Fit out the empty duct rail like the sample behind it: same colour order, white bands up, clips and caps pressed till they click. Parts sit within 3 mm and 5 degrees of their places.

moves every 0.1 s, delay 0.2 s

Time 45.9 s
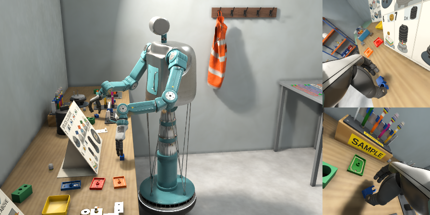C517 R376678790499600501406499535049t515515624i521579625m504579625e438636842 L443678625500600500493500600049t515486624i521421626m504421625e510622677

R500497500499463500500i500501500
R500498500500463499500i500501500
R500499501500463499500e487480532
R500499501499463499500
R499498501499463499500
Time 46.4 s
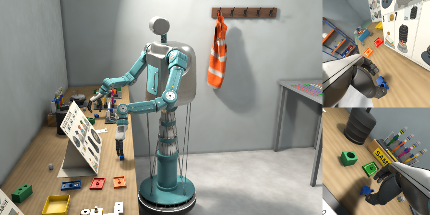C517 R377676790499600501406500466048t515515624i521579625m504578625e435632861 L443678625500600500493500600049t515486624i521421626m504421625e510622677

R500498501499463499500
R500499501500463500500
R499499501500463500500
R499499501500463499500
R499499500500463499500
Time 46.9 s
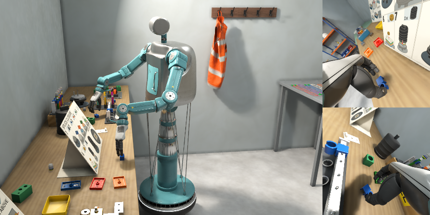C517 R378676790499600501449500414048t515515624i521579625m504578625e428620872 L443678625500600500493500600049t515486624i521421626m504421625e510622677

R500499499500462500500
R501499500499462500500
R501500500499462499500
R500500500500464500500
R500501499500470500500
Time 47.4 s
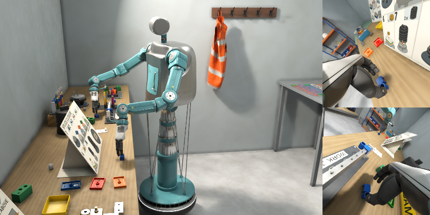C517 R377676791500600500516500401049t515515624i521579625m504578625e420614865 L443678625500600500493500600049t515486624i521421626m504421625e510622677

R501503500500477500500
R501506500500487500500
R500508500
R500506500
R500504501
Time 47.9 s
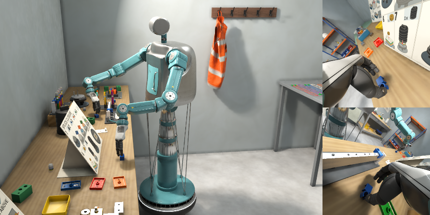C517 R378677791501600499555499416049t515515624i521579625m504578625e415612851 L443678625500600500493500600049t515486624i521421626m504421625e510622677

hold
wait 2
R500501501500499500500
R501503503500498500500
R501507502500498500500
R500511501
